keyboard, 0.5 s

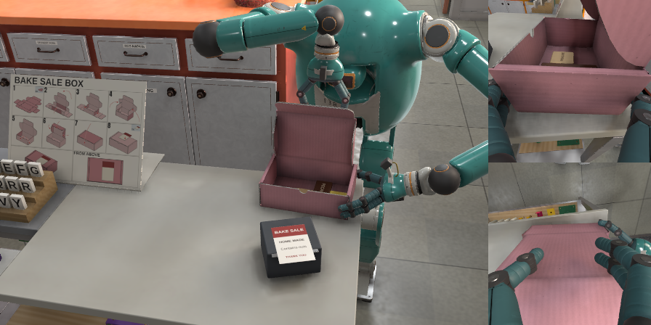R 174 635 1176, -4 99 -10, 96 1 -29, 68, tips 0 -43 145, 12 41 146, -12 42 146. L 230 806 1055, -90 34 29, 31 0 95, 126, tips 0 84 140, 12 -83 141, -12 -81 142. Base. Camera 1600, -3 55 83, 100 5 0

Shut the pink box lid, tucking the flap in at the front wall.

R> a3 s9 e1 j1 L> thumb 0 -6 3 index 0 5 3 middle 0 4 3
